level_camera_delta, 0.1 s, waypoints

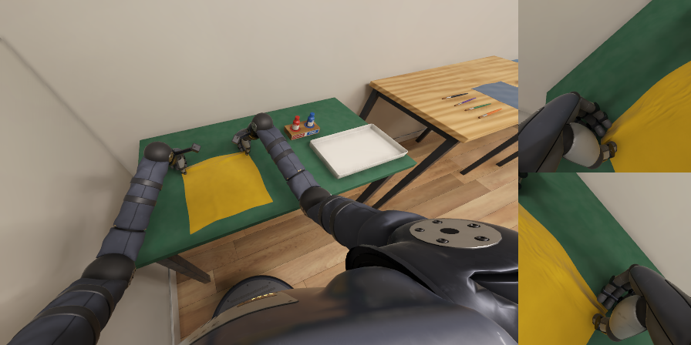R -67 557 562, 0 100 -1, -64 1 76, 16, tips 15 30 124, 21 62 125, 4 60 126, -12 58 122, -27 61 109. L -312 556 455, 0 100 0, 34 0 -94, 18, tips 15 -30 124, 21 -66 126, 4 -60 126, -12 -60 122, -28 -62 109. Base. Head -20 52. Camera 572, 0 79 62, 100 0 0

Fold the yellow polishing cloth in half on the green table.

R505503495500500500487t500506500i500492500m500491499r500490500l500491500 L502503493499500500484t500494500i500511499m500507500r500508500l500508500 B500500500 E498499
